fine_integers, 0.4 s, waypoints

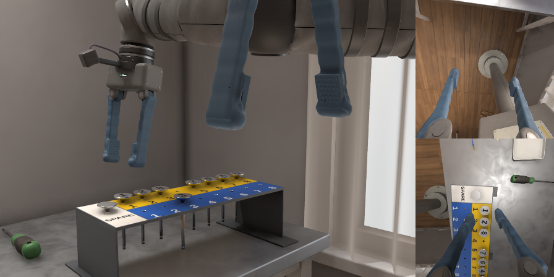R 681 -281 193, 7 17 -98, 95 -31 1, 50. L 338 43 308, 0 0 -100, -48 -88 0, 124. Camera 270 425 336, 34 -93 -14, -94 -34 0
68114,-28149,19311,-24539,-17796,-2442,5014,33812,4334,30783,30420,-7777,-13,12400

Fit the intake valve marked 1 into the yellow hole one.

67772,-29204,25576,-24511,-17776,-2404,5014,33803,4336,30785,30426,-7771,-16,12400
